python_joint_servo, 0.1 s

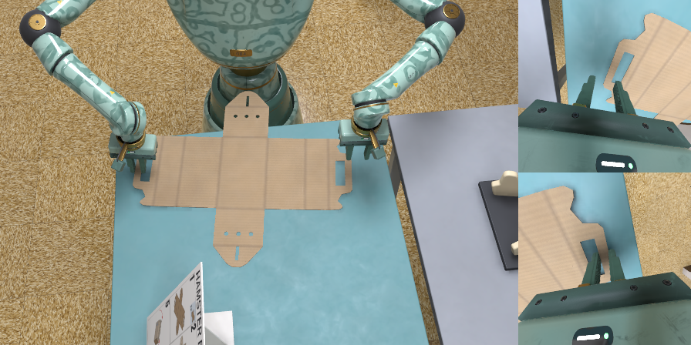R joints 87 45 -107 99 -128 84 33, 466 -253 839, -1 -7 -100, 0 -100 7, 16. L joints 68 59 -73 104 109 -103 -99, 450 304 889, -4 -5 -100, 9 -100 5, 34. Torso joints 332. Base. Camera 1419 152 2285, -55 -5 -84, -4 100 -4
right.servo_j([1.519, 0.793, -1.864, 1.728, -2.231, 1.472, 0.580])
right.gripper.move(0.016)
left.servo_j([1.184, 1.022, -1.276, 1.821, 1.901, -1.790, -1.730])
left.gripper.move(0.034)
torso.move(0.332)
base.move(0.000, 0.000, 0.000)

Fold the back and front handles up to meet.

right.servo_j([1.521, 0.794, -1.863, 1.729, -2.230, 1.473, 0.580])
right.gripper.move(0.009)
left.servo_j([1.264, 0.979, -1.347, 1.823, 1.889, -1.805, -1.716])
torso.move(0.331)
